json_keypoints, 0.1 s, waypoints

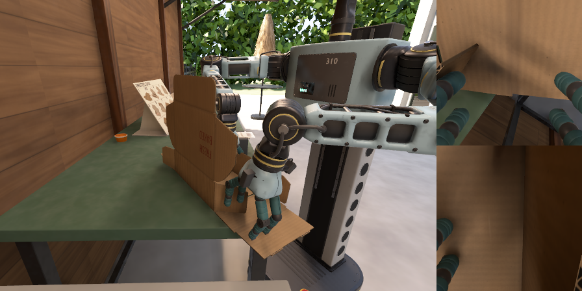R 394 -116 794, 1 0 -100, -100 -3 -1, 89, tips 18 -55 131, 19 50 132, -19 52 132, -19 -55 131. L 514 155 825, 11 -23 -97, -2 97 -23, 75, tips 19 46 131, 19 -45 131, -19 -45 131, -19 45 131. Base. Camera 760 441 1122, -48 -80 -35, -86 51 1
{"right": {"points": [392.6, -115.8, 914.5, 448.8, -113.9, 795.2, 339.5, -117.3, 793.7], "thumb": [18.4, -55.1, 130.5], "index": [18.6, 50.5, 131.7], "middle": [-18.6, 51.8, 131.7], "ring": [-18.6, -55.3, 130.7]}, "left": {"points": [501.1, 182.0, 941.5, 513.6, 200.7, 814.5, 515.2, 108.7, 836.3], "thumb": [18.6, 45.9, 131.4], "index": [18.6, -44.8, 131.1], "middle": [-18.6, -45.3, 131.0], "ring": [-18.6, 45.5, 131.0]}, "base": [0.0, 0.0, 0.000]}

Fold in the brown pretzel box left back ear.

{"right": {"points": [392.6, -117.5, 902.6, 447.5, -115.4, 782.4, 336.6, -118.7, 782.8], "thumb": [18.4, -53.7, 131.8], "index": [18.6, 53.3, 131.7], "middle": [-18.6, 52.9, 131.7], "ring": [-18.6, -52.8, 131.7]}, "left": {"points": [492.1, 165.5, 940.7, 504.2, 184.5, 813.6, 505.6, 91.8, 835.6], "thumb": [18.5, 45.7, 130.6], "index": [18.6, -46.5, 131.1], "middle": [-18.6, -45.6, 131.0], "ring": [-18.6, 45.8, 131.0]}}
